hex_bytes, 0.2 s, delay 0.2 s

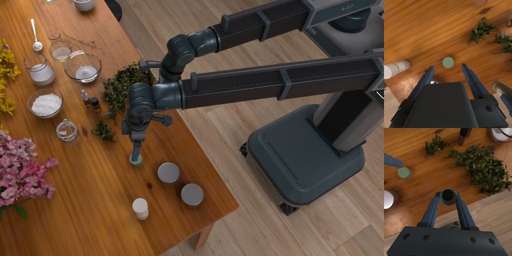R -78 870 625, -34 94 -2, -6 0 100, 37. L -136 881 449, -18 98 -4, -19 1 98, 70. Camera 986, 4 86 51, 100 -5 0

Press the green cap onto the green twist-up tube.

7AD8088DF80B8398049F57CC7FC8F880082780020F
